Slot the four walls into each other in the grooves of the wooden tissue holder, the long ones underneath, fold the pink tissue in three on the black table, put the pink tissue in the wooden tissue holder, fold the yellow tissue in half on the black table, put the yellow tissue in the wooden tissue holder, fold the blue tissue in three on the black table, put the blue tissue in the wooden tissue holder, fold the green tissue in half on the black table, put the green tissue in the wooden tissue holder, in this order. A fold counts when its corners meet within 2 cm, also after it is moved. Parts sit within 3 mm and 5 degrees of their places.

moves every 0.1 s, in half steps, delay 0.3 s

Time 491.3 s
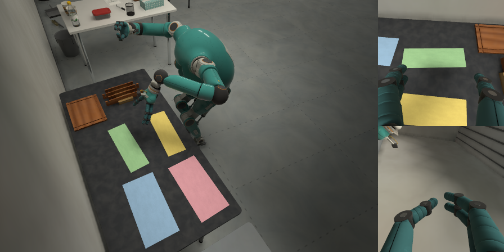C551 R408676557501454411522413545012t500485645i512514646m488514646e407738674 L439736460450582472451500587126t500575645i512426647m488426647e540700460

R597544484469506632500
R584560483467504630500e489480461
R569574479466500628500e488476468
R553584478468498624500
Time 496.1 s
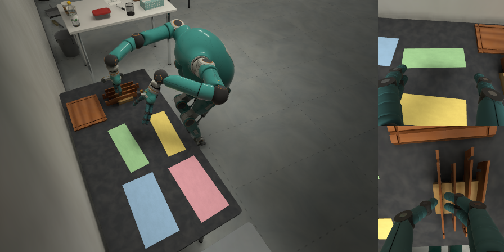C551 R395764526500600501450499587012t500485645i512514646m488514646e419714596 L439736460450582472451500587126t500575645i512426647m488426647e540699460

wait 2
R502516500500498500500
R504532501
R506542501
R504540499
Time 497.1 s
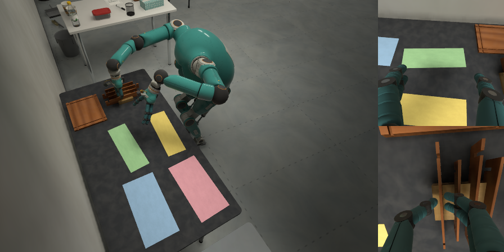C551 R396773526500600501449499586012t500485645i512514646m488514646e418720597 L439736460450582472451500587126t500575645i512426647m488426647e540699460

Rt500505500i500496500m500496500
Rt500501500i500495500m500495500
Rt500506497i500496498m500496498
Rt500517491i500488494m500488494
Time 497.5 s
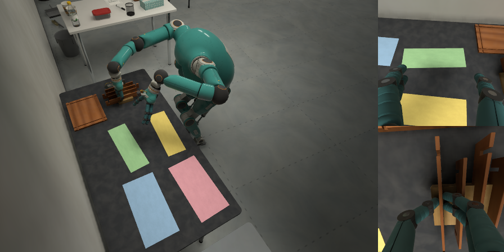C551 R396775526500600501449500586004t500489646i512510647m488510647e418721597 L439736460450582472451500587126t500575645i512426647m488426647e540699460

Rt500528483i500481489m500481489
Rt500529481i500478488m500478488
R500498500
R500486500
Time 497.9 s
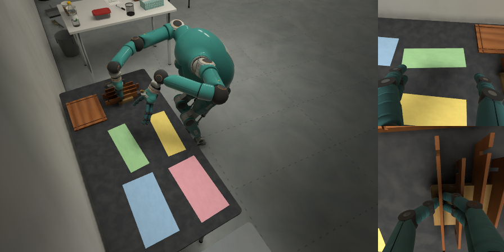C551 R396775526500600501449500586000t500491645i512509646m488509646e418721597 L439736460450582472451500587126t500575645i512426647m488426647e540699460

R500470500t500527483
R502456500
R500448498
R489438494
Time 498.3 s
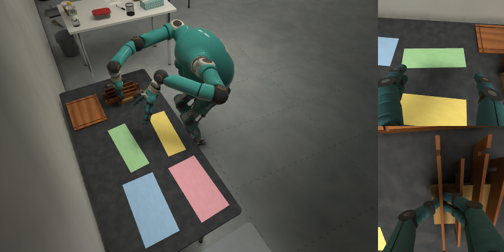C551 R396772526500600501449499586000t500492644i512509646m488509646e418719597 L439736460450582472451500587126t500575645i512426647m488426647e540699460

R476436490
R469452487
R470474489498500500500
R481490495
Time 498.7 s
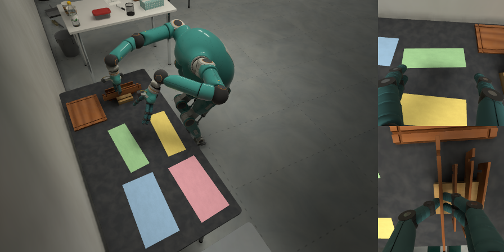C551 R393760525500600501449500586000t500492644i512509646m488509646e421711593 L439736460450582472451500587126t500575645i512426647m488426647e540699460

R492498499
hold
hold
hold
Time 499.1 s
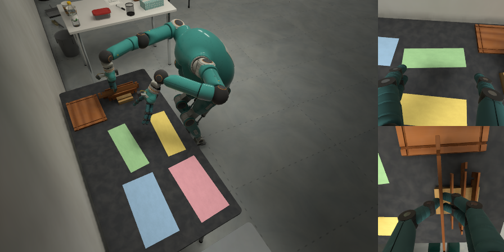C551 R389757524501600500449500586000t500492644i512509646m488509646e429708586 L439736460450582472451500587126t500575645i512426647m488426647e540699460

hold
R498500498e529496479
Re535494471
Re531494478
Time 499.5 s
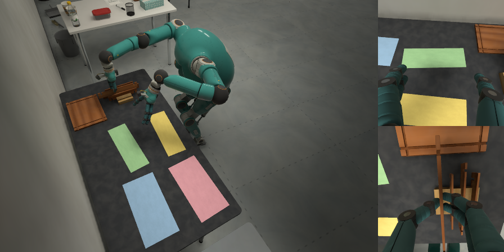C551 R389757524500600500449500586000t500492644i512509646m488509646e429708586 L439736460450582472451500587126t500575645i512426647m488426647e540699460

R500498500
hold
hold
hold
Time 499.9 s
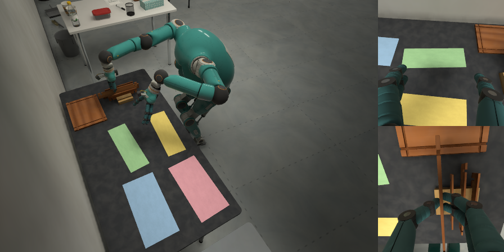C551 R389757523500600500449500586000t500492644i512509646m488509646e435707582 L439736460450582472451500587126t500575645i512426647m488426647e540699460

hold
R498500502
B500500501
hold
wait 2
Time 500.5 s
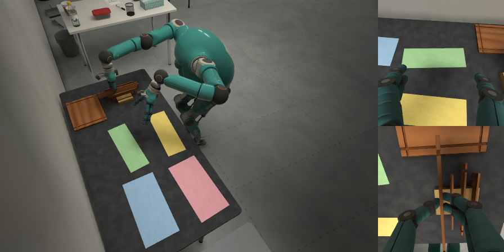C551 R389757524500600500449500586000t500492644i512509646m488509646e435706582 L439736460450582472451500587126t500575645i512426647m488426647e540699460

hold
Re489502508
R498498500e487502508 B500500501
Re487502508
R498500502
hold
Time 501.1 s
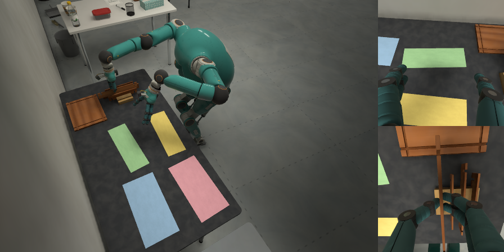C551 R389757523500600500449500586000t500492644i512509646m488509646e434707582 L439736460450582472451500587126t500575645i512426647m488426647e540700460

Re513498492 B501500501
R500500502
hold
R500500502500502500500
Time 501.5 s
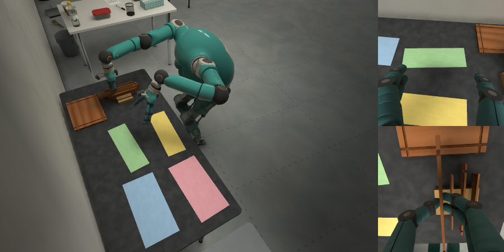C551 R389757523500600500449500586000t500492644i512509646m488509646e434707582 L439736460450582472450500587126t500575645i512426647m488426647e541700460

R500500502
hold
B500501501
hold
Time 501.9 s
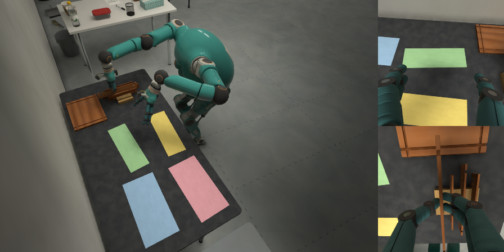C551 R389757523501600500449500586000t500492644i512509646m488509646e437706580 L439736460450582472450500587126t500575645i512426647m488426647e541700460

hold
R500500502e503500495
Re507500495
hold
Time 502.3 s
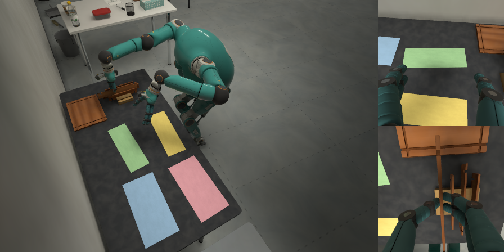C551 R389757523500600500449500586000t500492644i512509646m488509646e437706579 L440736459450582472450500587126t500575645i512426647m488426647e541700460

hold
R500500500
Rt500526484i500478488m500477488
hold
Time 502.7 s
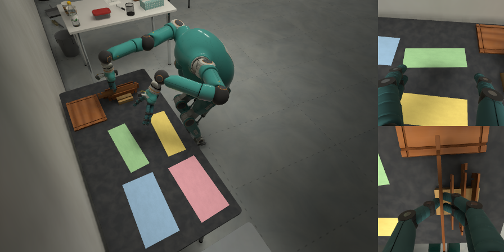C551 R389757523500600500449500586000t500492644i512508646m488509646e438706579 L440736459450582472450500587126t500575645i512426647m488426647e541700460

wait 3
R497498496e467504522
R498498498e442508541
Re455508534
R500502502500502500500
R499500504500508500500
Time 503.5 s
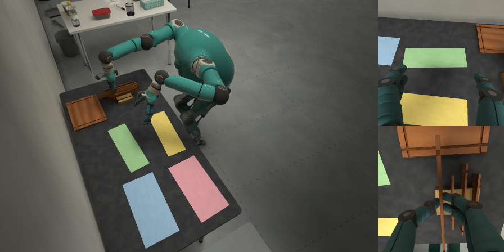C551 R388756523500600500449500586000t500492644i512508646m488508646e432707583 L440736459450582472450500587126t500575645i512426647m488426647e541700460

R493498509500516498500
R489498518500530498500
R486498527502542498500
R484500535502550498500
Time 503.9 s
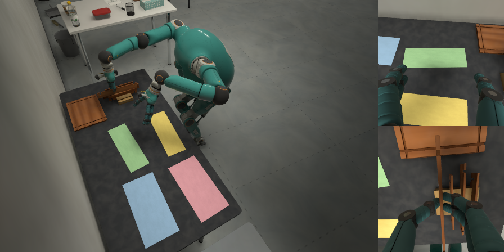C551 R388756524500600500454500589000t500492644i512508646m488508646e428708586 L440736459450582472450500587126t500575645i512426647m488426647e541700460

R483498540502556498500
R483498542502560498500
R483498540502560498500
R483498540501560496500
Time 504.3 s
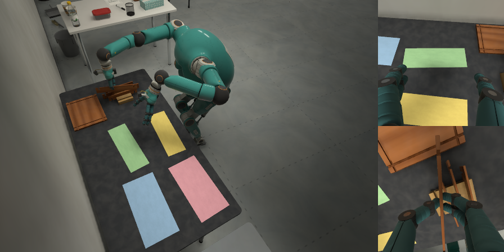C551 R384756531501600501488499599000t500492644i512508646m488508646e419709595 L440736459450582472450500587126t500575645i512426647m488426647e541700460

R483498540502560498500
R483498542502560498500
R483498540502560498500
R481498540502560498500
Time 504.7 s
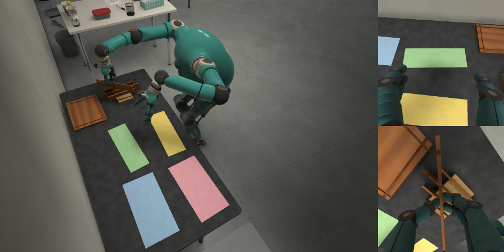C551 R381756539502600501532498595000t500492644i512508646m488508646e412711604 L440736459450582472450500587126t500575645i512426647m488426647e541700460

R483498540502558498500
R484498537502554498500
R485498533502548498500
R490500524500534498500
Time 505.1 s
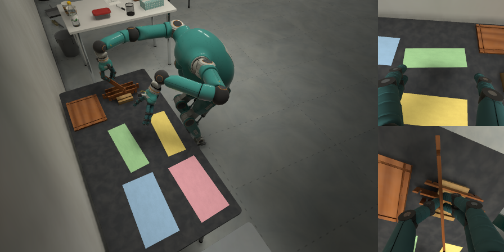C551 R377755548504600501569497572000t500492644i512508646m488508646e408712613 L440736459450582472450500587126t500575645i512426647m488426647e541700460

R493500516500522500500
R495498507500512500500
hold
hold
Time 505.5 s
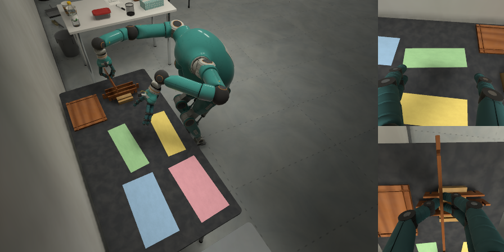C551 R374755553505600501586496551000t500492644i512508646m488508646e406713618 L440736459450582472450500587126t500575645i512426647m488426647e541700460

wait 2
R500500502
R501500504 B500500502
R499500508500502500500 B501500503
R500500510 B501501504
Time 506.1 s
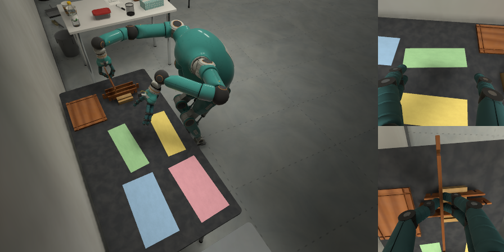C551 R374755554505600501587496549000t500492644i512508646m488508646e406713618 L440736459450582472450500587126t500575645i512426647m488426647e541700460

R498502514500502500500 B501501505
R499500516500502500500 B501501506
R497500519500504500500 B502501507
R497500523500504500500 B502501508
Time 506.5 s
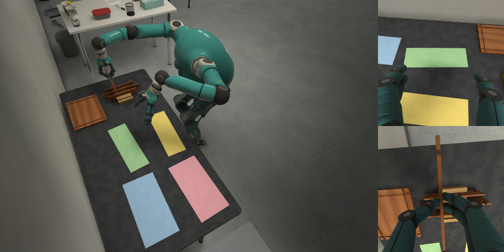C551 R374755554504600501587496549000t500492644i512508646m488508646e404713619 L441736458451582471449500586126t500575645i512426647m488426647e542700459

R498500525500504500500 B502502510
R498500527500504500500 B503502511
R498500529500504500500 B503502512
R496500533500506498500 B503502512
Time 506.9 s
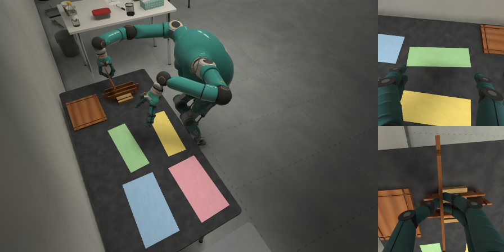C551 R374755554504600500587496549000t500492644i512508646m488508646e401714620 L444736455451582470447500585126t500575645i512426647m488426647e545700459

R496500537500506498500 B503502513
R496500539500506500500 B503502515
R496500541502506500500 B504502516
R498500542502506500500t500526485i500477488m500477487 B504503516
